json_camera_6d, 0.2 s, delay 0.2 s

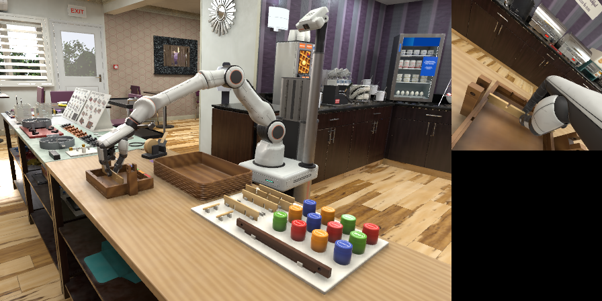R -455 83 1227, -11 97 23, -81 4 -58, 0, tips 21 57 176, 23 76 178, 9 64 89, -14 61 79, -31 59 72. Base. Camera 1248, 3 -97 -25
{"arm": {"position": [-0.455, 0.083, 1.227], "rotation": [0.569, 0.249, -0.784, -0.815, 0.043, -0.578], "gripper": 0.000, "thumb": [0.021, 0.057, 0.176], "index": [0.023, 0.076, 0.178], "middle": [0.009, 0.064, 0.089], "ring": [-0.014, 0.061, 0.079], "little": [-0.031, 0.059, 0.072]}, "base": [0.000, 0.000, 0.000]}

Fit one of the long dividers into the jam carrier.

{"arm": {"position": [-0.456, 0.088, 1.227], "rotation": [0.569, 0.249, -0.784, -0.815, 0.043, -0.578], "gripper": 0.000, "thumb": [0.024, 0.069, 0.172], "index": [0.026, 0.059, 0.171], "middle": [0.009, 0.064, 0.089], "ring": [-0.015, 0.061, 0.080], "little": [-0.030, 0.059, 0.073]}, "base": [0.000, 0.000, 0.000]}
